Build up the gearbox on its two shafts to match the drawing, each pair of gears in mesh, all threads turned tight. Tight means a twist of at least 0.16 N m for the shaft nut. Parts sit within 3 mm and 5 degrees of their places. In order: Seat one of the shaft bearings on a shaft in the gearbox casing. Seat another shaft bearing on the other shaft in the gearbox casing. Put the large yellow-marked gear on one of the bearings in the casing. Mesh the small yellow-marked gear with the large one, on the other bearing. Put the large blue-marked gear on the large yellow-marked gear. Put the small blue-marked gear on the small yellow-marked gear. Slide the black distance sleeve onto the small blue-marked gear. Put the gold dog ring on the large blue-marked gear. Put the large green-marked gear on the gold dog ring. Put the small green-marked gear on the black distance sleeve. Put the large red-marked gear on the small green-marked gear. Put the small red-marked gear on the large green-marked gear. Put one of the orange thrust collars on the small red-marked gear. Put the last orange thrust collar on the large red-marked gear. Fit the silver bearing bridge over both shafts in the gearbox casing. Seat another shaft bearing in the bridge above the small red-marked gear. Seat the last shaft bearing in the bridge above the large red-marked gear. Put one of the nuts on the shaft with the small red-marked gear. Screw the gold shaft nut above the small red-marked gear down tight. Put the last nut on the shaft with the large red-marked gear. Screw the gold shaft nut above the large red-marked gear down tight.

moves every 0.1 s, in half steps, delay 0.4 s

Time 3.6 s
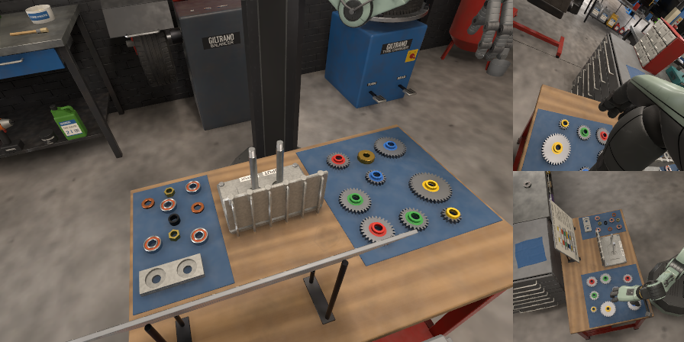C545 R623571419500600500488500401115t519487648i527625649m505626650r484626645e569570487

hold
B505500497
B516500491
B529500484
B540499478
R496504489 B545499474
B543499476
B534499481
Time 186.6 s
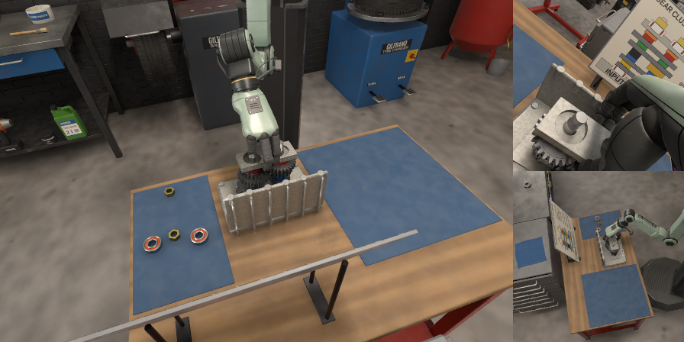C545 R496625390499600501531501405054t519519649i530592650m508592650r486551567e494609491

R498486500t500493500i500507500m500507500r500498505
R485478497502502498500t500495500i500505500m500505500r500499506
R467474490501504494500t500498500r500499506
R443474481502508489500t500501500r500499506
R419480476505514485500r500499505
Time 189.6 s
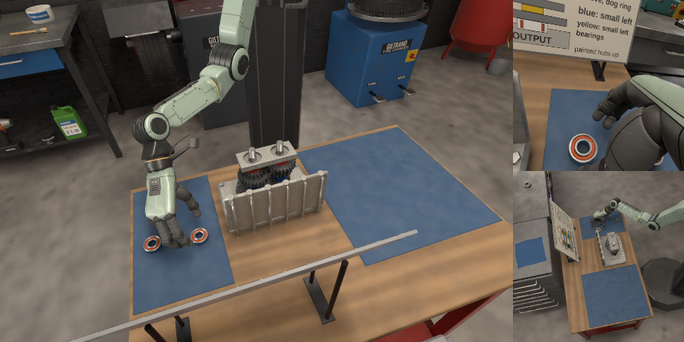C545 R448655356534594495482501402069t519511649i530602651m508595648r486548579e471597464

Rm500500494
Rm500501495
hold
Rt500506501i499494501
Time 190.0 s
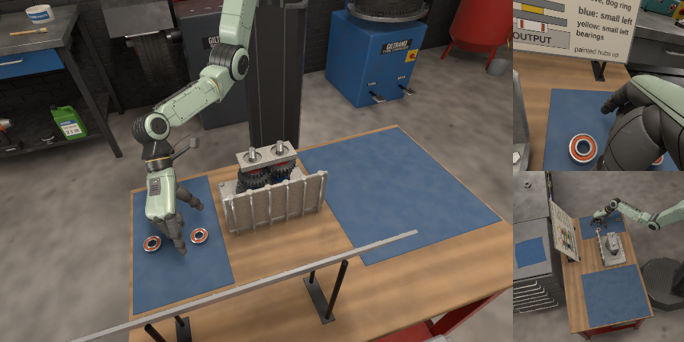C545 R448655356533594495482501402082t519487648i520625649m508552595r486548579e471597464

R502500500t500509501i499490501
R504502499t500511501i499489501
R506504499t500510500i500490500
R508504498t500510500i500490500
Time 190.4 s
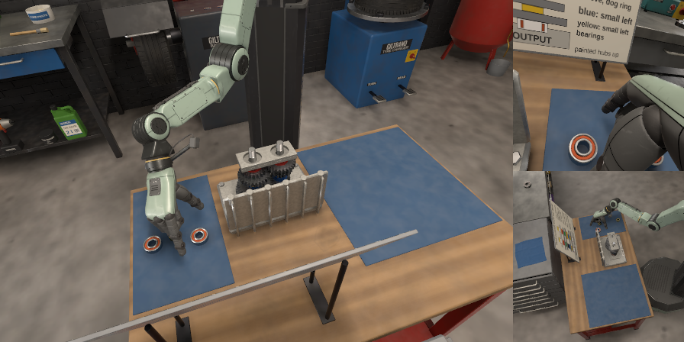C545 R448655356534594495482501402083t519487647i520625648m508553590r486548579e471597464

R506502499t500510500i500490500
R506502499t500509498i500490494
R506502499t500510492i501490489
R506504499t501511486i500495492
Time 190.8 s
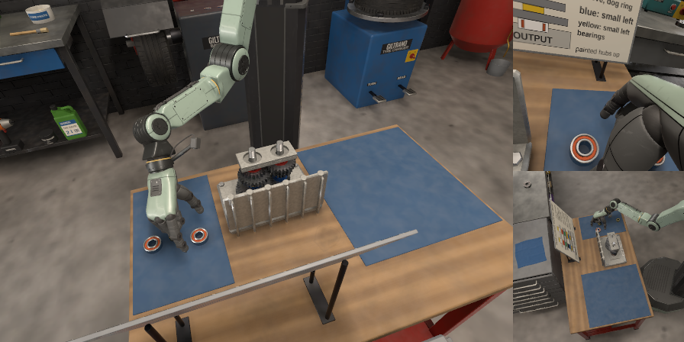C545 R448655355534594495482501402061t519501649i519610650m508553590r486548579e472597464

R506504499t500503495i501496492
R504504499t500501495
R504504499t501503496i500500502
R504504499t501507494i500499503m500500498r500500499
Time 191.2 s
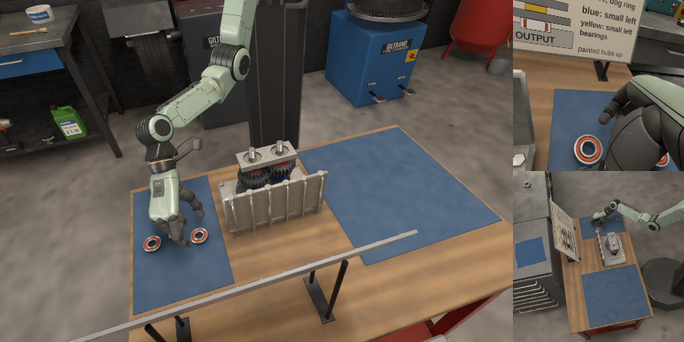C545 R450656355534594495482501402040t520515644i520595641m508553590r486548579e473597464

R504504499t500501498i500500499m500500499r501500500
R504504499t500501501i501496497
R504506499t500504501i501493497m500500497r500500497
R504506499t500498500i500501499m500500501r500500501
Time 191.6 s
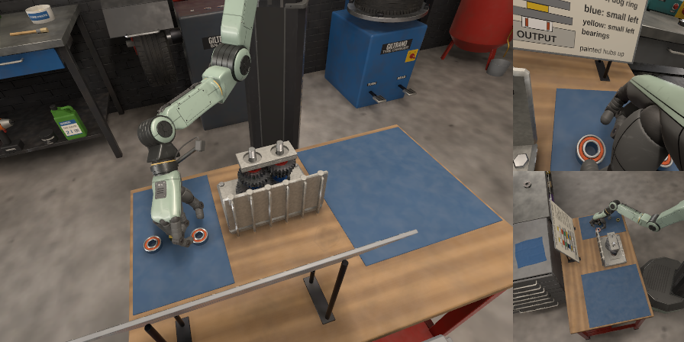C545 R451657355534594495482501402035t520519636i520593637m508553590r486548579e473597464

R504506499500498500500t500497499i500504499
R502508500r500500502
R500516500
R500524500
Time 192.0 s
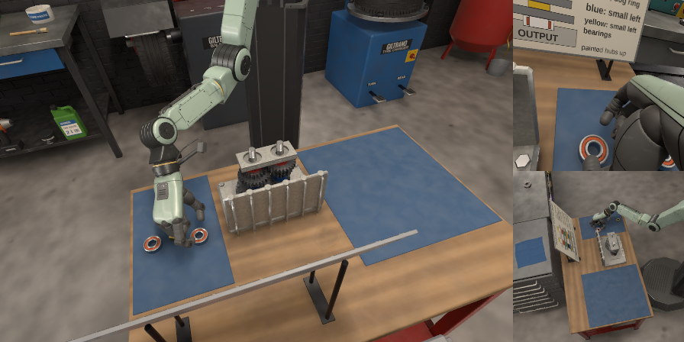C545 R452658355534594495482501402029t521523635i521589636m508553588r487549578e473597464

R500526500
R500524500
R500516500
hold
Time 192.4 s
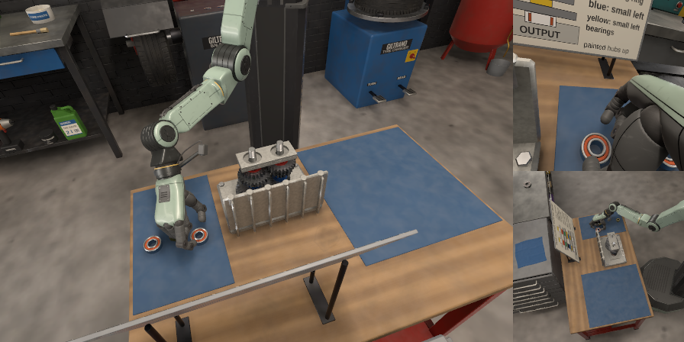C545 R452660354534594495483501401034t521520634i521593635m508553590r487548580e473597463

hold
Rt500501498i500499498
Rt501505495i501495495
hold
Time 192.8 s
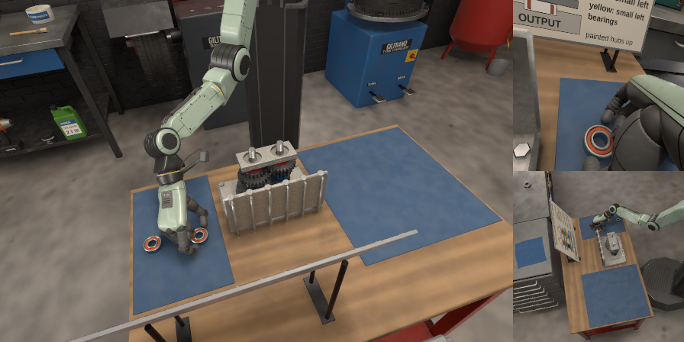C545 R452666355534594495483501401034t521520634i521593635m508553590r487548580e473597463

Rt501504497i501496497
Ri500497499
Ri500495500
Rt500501500
Rt500504500i501495500
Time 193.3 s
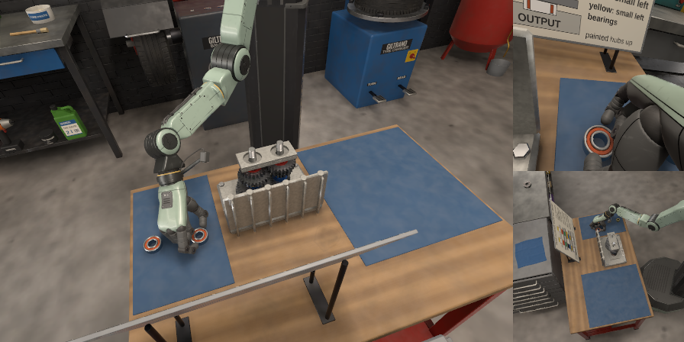C545 R452665354534594495483501401027t522524629i522588631m508553590r487548580e473597463

Rt500504499i500497499m500500499r500500499
Rt500509498i501492497m500500496r500500497
Rt501514496i502487495r500500496
R500502500m500500496
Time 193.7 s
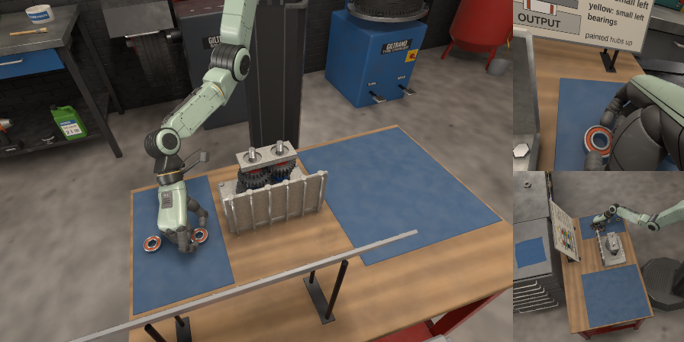C545 R452665354534594495483501401024t522525629i522585631m508553590r487548580e473597463

Rt501512497i502489496m500500496r500500497
R498496502t501512496m500500496r500500497
R500488502t501514496i502487495m500500496r500500497
R500476500500502500500t501511496i502490496m500500496r500501497
R503466504t500507498i501493498m500500496r500501497
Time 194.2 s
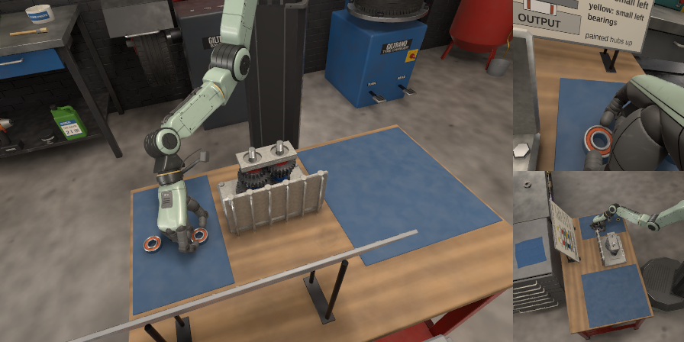C545 R452665354534594495483501401024t522526629i522585631m508553584r487548575e473597463

R509450514500506500500t500508497i501492497m500500497r500501497
R513434524500512500500t501509497i501491497m500501497r500501497
R517428531500514500500t501511496i502489496
R522428538502516498500t501512496i502488496r500501498
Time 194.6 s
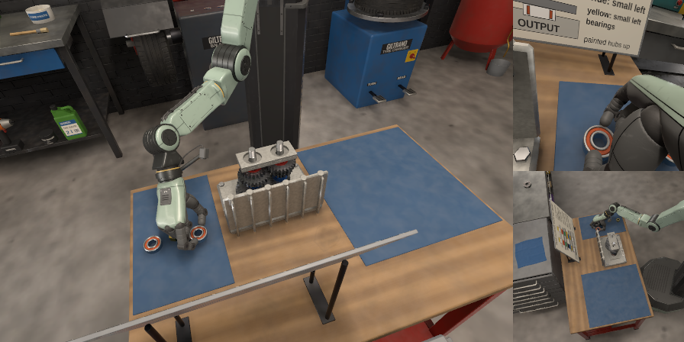C545 R452661355533594495482501402024t522526630i523585631m508553579r487549571e473598464

R527430543502520498500t501513496i502487495r500502499
R531430549500522500500t501515495i502486494
R536428554500522500500
R540430557502522498500
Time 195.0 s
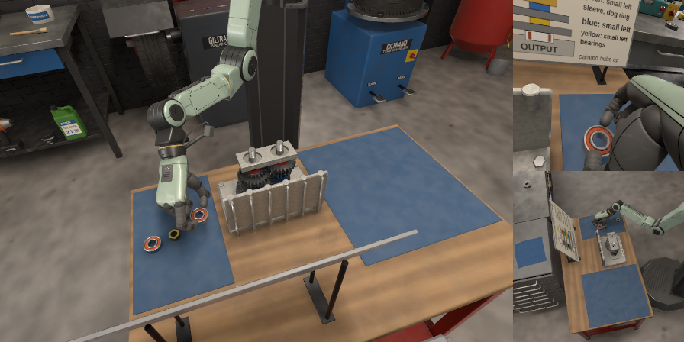C545 R455647360532594491473500404024t523526629i523585631m508554576r487550568e478602471

R545432560502522498500
R551436561502522500500
R556442562502522500500
R560452561502522498500
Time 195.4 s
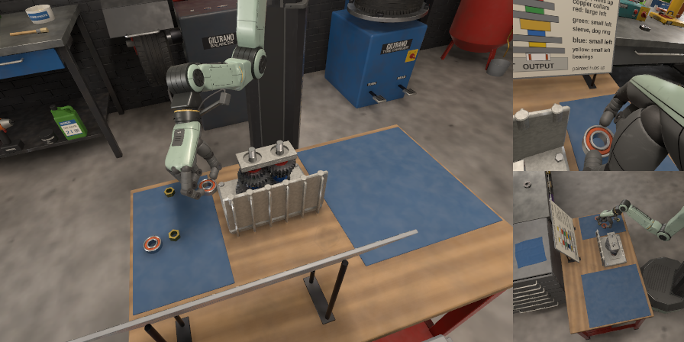C545 R462632371530594485457500410024t523526630i523585631m508554576r487552568e485606483

R561462557502522498500
R550478543502516500500
R532494528502510500500
R515500513
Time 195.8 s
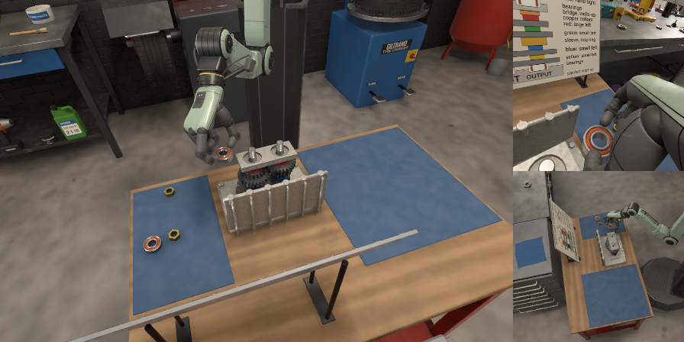C545 R475617387527594479440500420024t523526630i523585631m508554576r487552568e493609496

R505500503
hold
hold
R510500490
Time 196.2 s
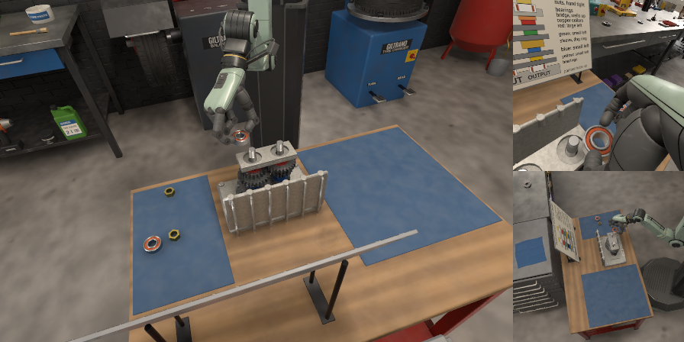C545 R482614393525594477432500426024t523526630i523585631m508554576r487552568e495610502

R521502481
R524504479
R522506479
R517510482
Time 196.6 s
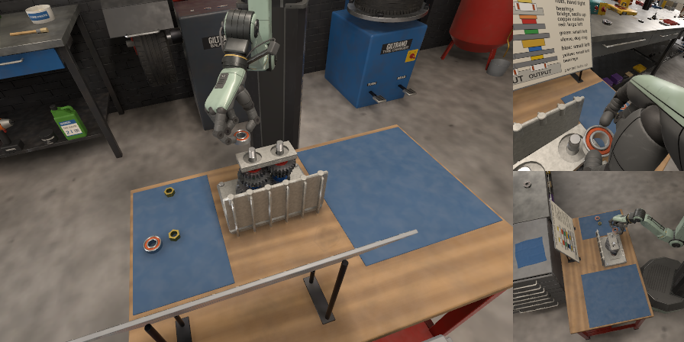C545 R483614393526594477433501426024t523526630i523585631m508554576r487552568e495610501

R512516489
R507518494
R502518500
R498516500
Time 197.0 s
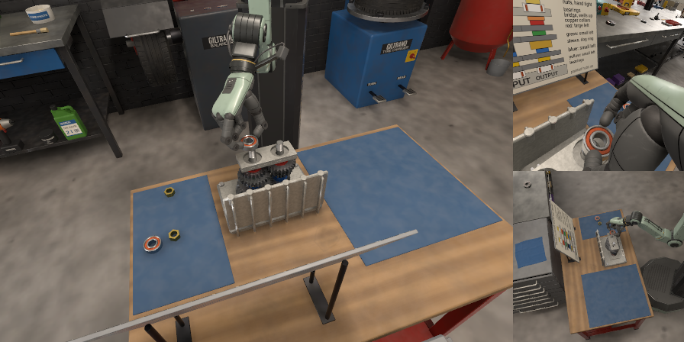C545 R488616388525594478433501426024t523526630i523585631m508554576r487552568e496610498

R498516500
R500518500
R500518502
R500516500
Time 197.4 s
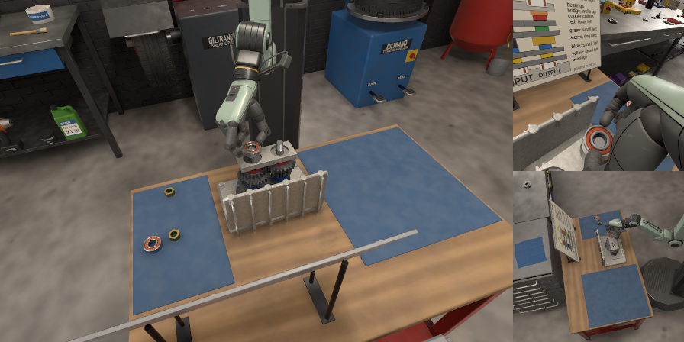C545 R489620387526594478433501426024t523526630i523585631m508554576r487552568e496610500

R500516500
R500514500
R500512500
R500508498
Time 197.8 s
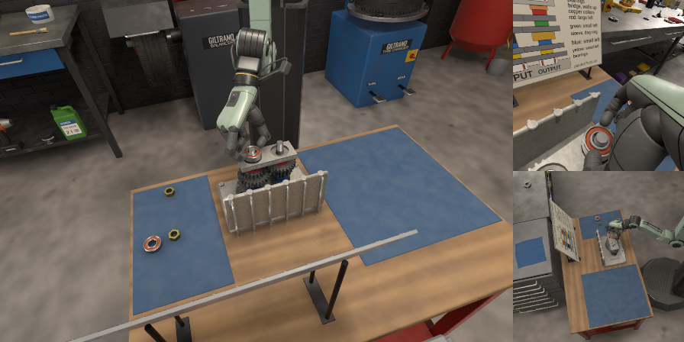C545 R489624387526594478433501426024t523526630i523585631m508554576r487552568e496610502

hold
hold
Rt500508498i501493498
R500502498t500500501i500499500
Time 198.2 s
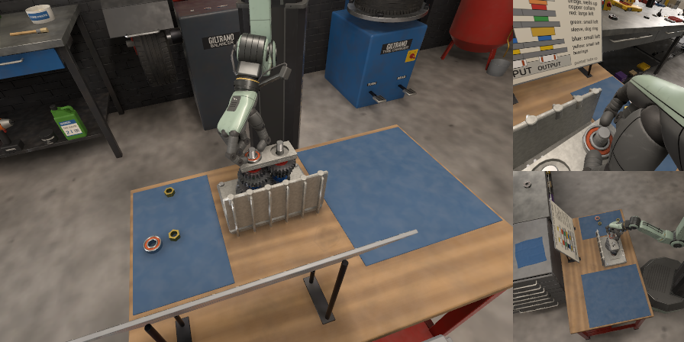C545 R489626387526594477433501426024t523526629i523585631m508554576r487552568e496610503

Rt500499500i500501500
Rt500499500
R500500500t500499499i500502500
R500498500t500498500i500502500
R500492500t499495503i499505501m500500501r500500501
R498486500t497495505i498507505m500499506r500498505
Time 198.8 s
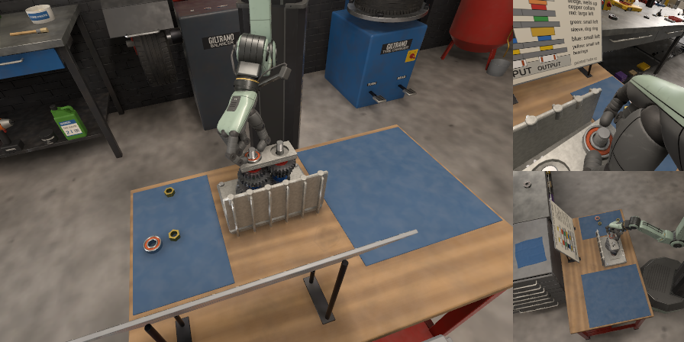C545 R489626387526594477433501426025t523525630i523585631m508554576r487552568e496610503

R485480505502496500500i498505504m500498509r500499506
R465478507502492502500m500498509r500499506
R437484503500488502500t499500500m500500507r500499506
R415496495502486502500t500501500r500498505
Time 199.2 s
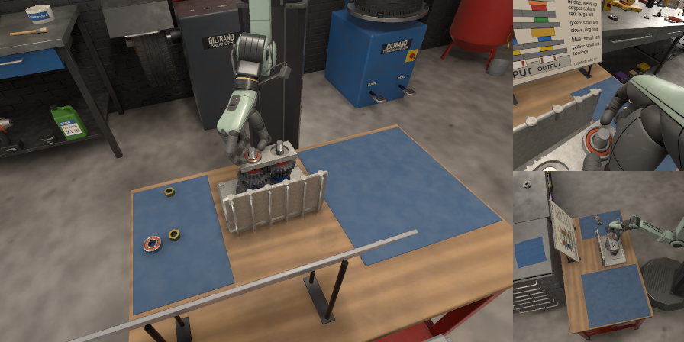C545 R489625387526594477433501426031t522521631i522589632m508554576r487552568e496610503

R406510479502484502500t501501500m500501503r500498504
R406524462501484504500t501500500
R411536453501484504500
R416540448501486504500
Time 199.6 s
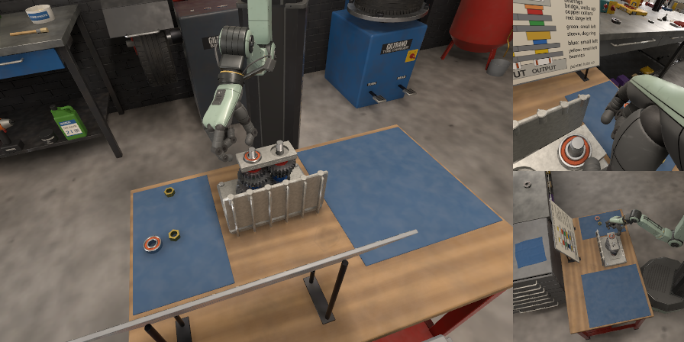C545 R478621388526594480438501421034t520519634i521593635m508552587r487550577e495610500

R419544445501486504500
R423548444501486504500
R427550444500488502500
R429550445498488502500
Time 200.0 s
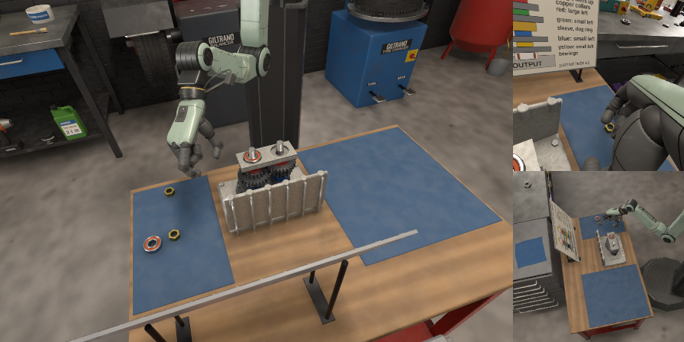C545 R456629378527595486450501413034t520520634i521593635m508553590r487548579e486607487

R435548450499488504500
R439544453499488504500
R444540456499490504500
R452536463498492502500
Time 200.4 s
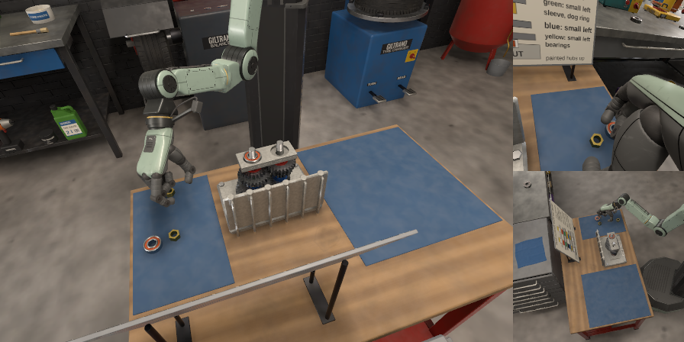C545 R439639366528595490460502408034t520520634i521593635m508553590r487548579e475602474

R458534466500492502500
R461532467500492502500
R463528469498492502500
R472522475498494502500
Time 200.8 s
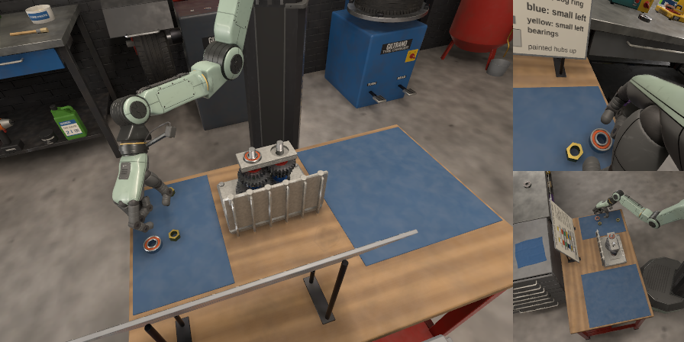C545 R426649357528596492468501405034t520520634i521593635m508553590r487548579e465594462

R487512488
hold
hold
hold
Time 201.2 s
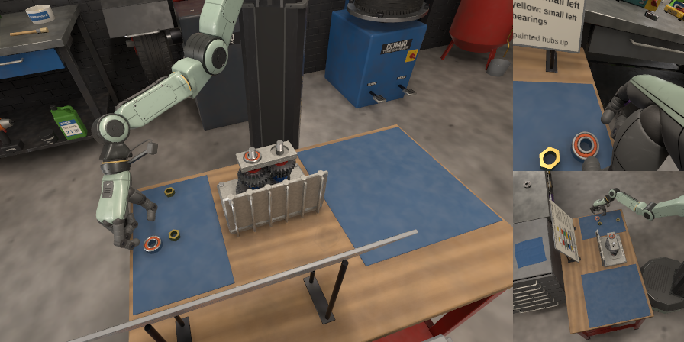C545 R418655351528596494475501403034t520520634i521593635m508553590r487548579e455584452

R502500498
hold
R507510496
R516522497
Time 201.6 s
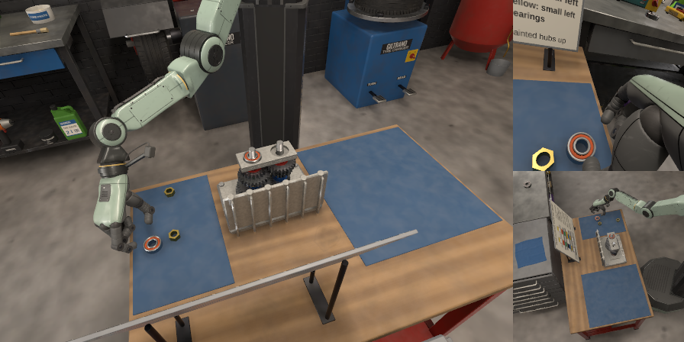C545 R417655351527596494474501403034t520520634i521593635m508553590r487548579e455584452

R520532496
R517538494
R511534496
R504526499
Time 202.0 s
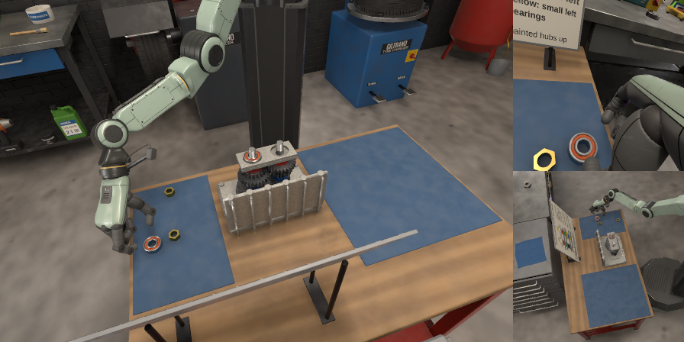C545 R419657350527596494475501403034t520520634i521593635m508553590r487548579e456583452

R502516500
hold
hold
hold
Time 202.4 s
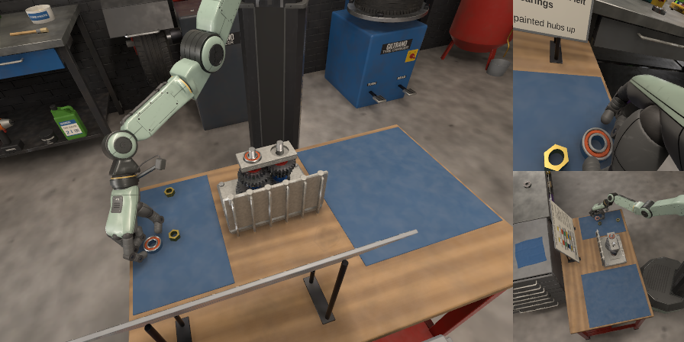C545 R422664349527596494475501403034t520520634i521593635m508553590r487548579e456582450

R500500502t500501499i500499499
R498502502t501504494i501496495
Rt501505495i501495496
Rt501504497i501496497
Ri501496499
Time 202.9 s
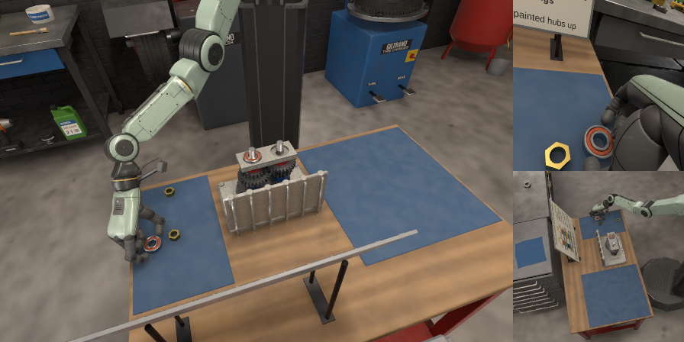C545 R422665349527596494474501403034t520520634i521593635m508553590r487548579e456582449

Ri501495500
Rt501502499i501495500
Ri500501500
Rt500504499i500497499m500500499r500500499
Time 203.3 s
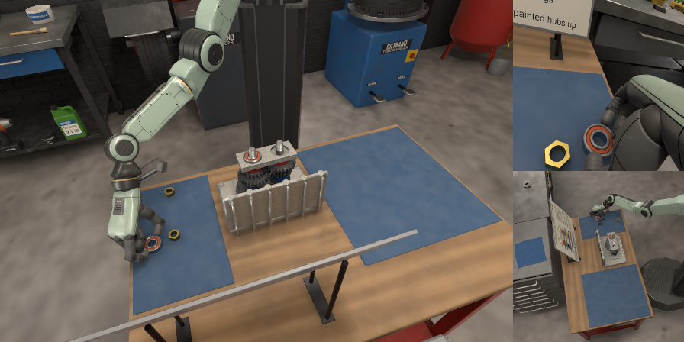C545 R422666349527596494474501403027t521524629i522588631m508553590r487548579e455581449

Rt500504499i500496498m500500497r500500498
Rt500504499m500500496r500500497
R500498500t500505499i501494498m500500496r500500497
R500492500m500500496r500500496
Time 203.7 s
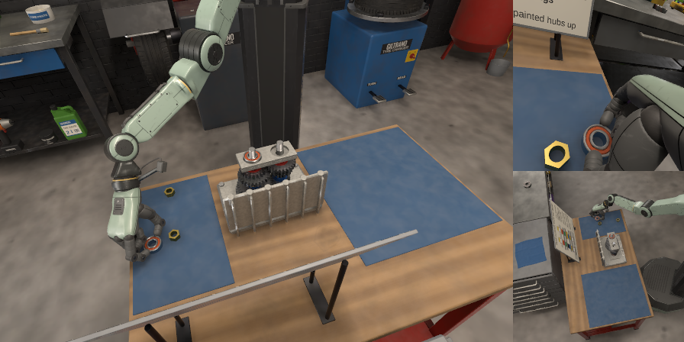C545 R422666349527596494474501403024t522526629i523586630m508553589r487548579e455582449

R502484500t500506498i501493498m500500496
R505472503m500500496r500500497
R509464506500502500500m500500496r500501497
R519458510t500508498i501492498m500500496r500501497
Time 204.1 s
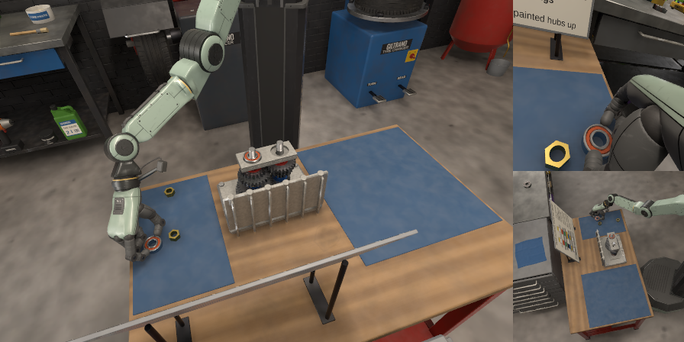C545 R422665349527596494474501403024t522526629i522585630m508553585r487548576e456582449

R528456517500504500500t500509497i502490497m500500497r500501497
R533454522500506500500t500510497m500501497
R540452526502506500500t500511497i502489496m500501499r500501498
R545452530502506500500r500502499
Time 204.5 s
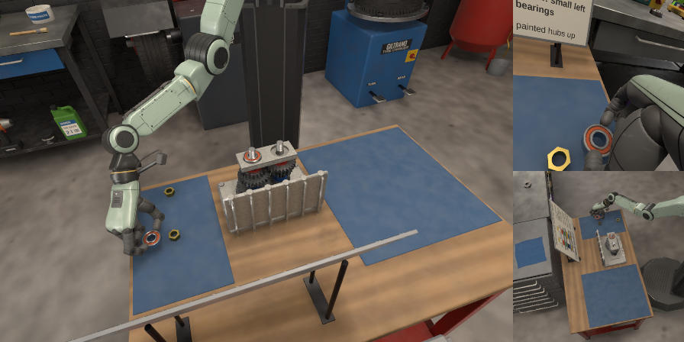C545 R424658351526596493473501404024t522526629i522585631m508553579r487549571e460588455

R550450533500506498500t501512496i502488495
R559446537500508498500t501513496i502487495
R563442540502508498500
R568440543502508498500
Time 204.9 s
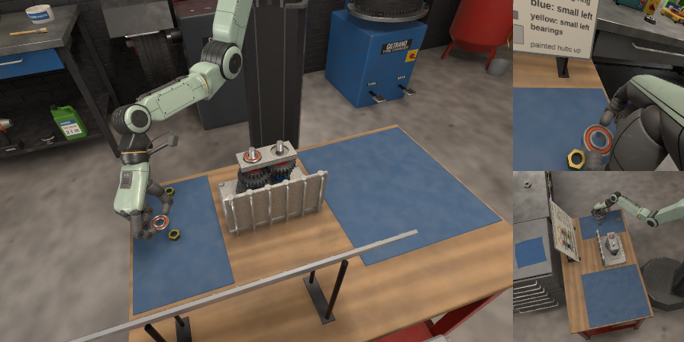C545 R432647356525596492468501405024t522526629i523585631m508554577r487551569e469596464

R570440545502510500500t501515495i502486494
R573444546502510500500
R575444548502510498500
R577446547502510498500
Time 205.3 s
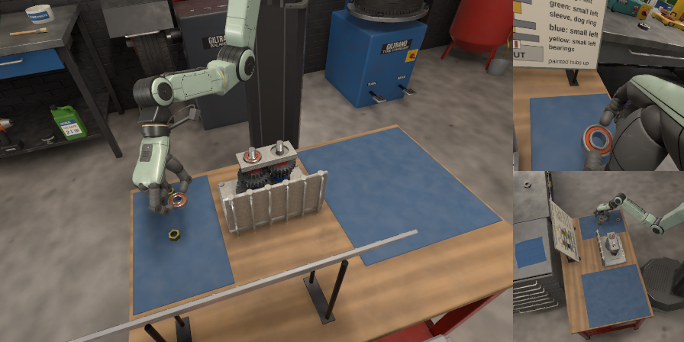C545 R446634365525596490462500408024t522526629i523585631m508554577r487552569e478603474

R577450547502510498500m500500499r499500499
R580456549502510498500
R582462550502510500500
R586470552502510500500
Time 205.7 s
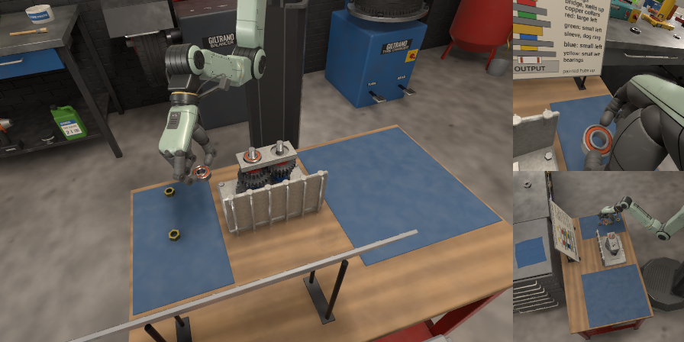C545 R460623374524596488455500411024t522526629i523585631m508554577r487552569e485606481

R588480551502510498500
R586492550502510498500
R583502548502508498500
R565510536502506500500
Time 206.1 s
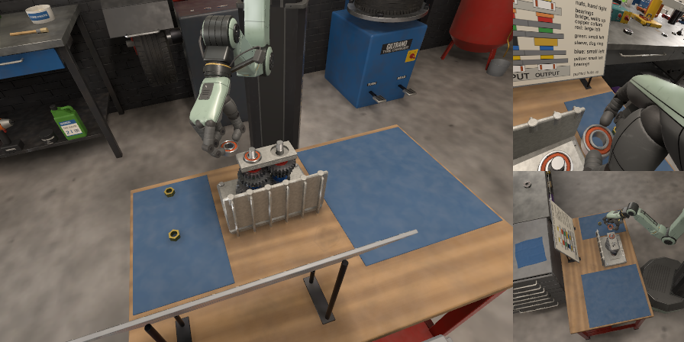C545 R478614386523596485447500415024t522526629i523585631m508554576r486551568e492608490

R542516524502504500500
R520512510
hold
R502500500
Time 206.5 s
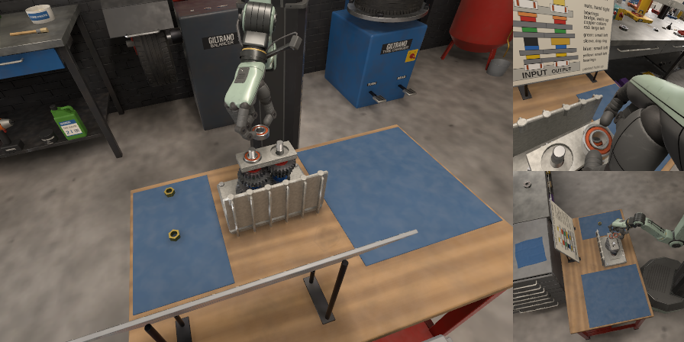C545 R497613397521596483440500420024t522526629i523585631m508554576r486551568e496610503

hold
hold
hold
R511500492
